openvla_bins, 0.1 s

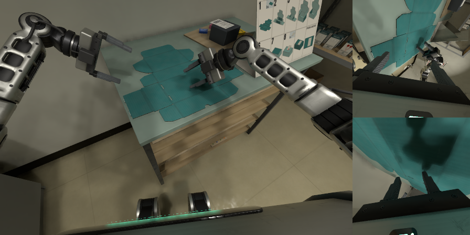R 55 -156 538, -72 23 66, 38 92 9, 56. L -184 -175 459, 83 24 51, 52 -68 -52, 110. Base. Head -6 54. Camera 388, 0 -59 -81

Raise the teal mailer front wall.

128 133 128 128 129 129 130 128 128 128 128 128 128 255 128 128 128 128 128
